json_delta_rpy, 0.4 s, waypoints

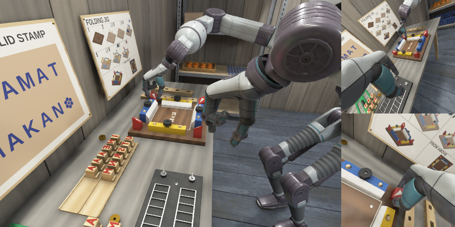R 833 -220 58, -1 0 -100, 93 -36 -1, 14, tips 21 33 153, 23 79 154, 9 55 79. L 710 339 213, 0 0 -100, -49 87 0, 26, tips 22 -26 153, 22 -90 155, 9 -54 93. Camera 893 695 479, -14 -86 -50, -99 15 1

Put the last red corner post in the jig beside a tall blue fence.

{"right": {"position": {"x": -0.2, "y": 0.0, "z": -0.8}, "grip": 0.19, "thumb": {"thumb_x": 0.1, "thumb_y": -6.3, "thumb_z": 0.2}, "index": {"index_x": -1.2, "index_y": 7.3, "index_z": 0.3}, "middle": {"middle_x": 0.0, "middle_y": -0.8, "middle_z": 0.6}}, "left": {"position": {"x": 0.1, "y": -0.1, "z": -0.1}, "thumb": {"thumb_x": -0.1, "thumb_y": -0.1, "thumb_z": 0.0}, "index": {"index_x": -0.1, "index_y": 0.3, "index_z": 0.0}, "middle": {"middle_x": 0.0, "middle_y": -0.2, "middle_z": -0.2}}}
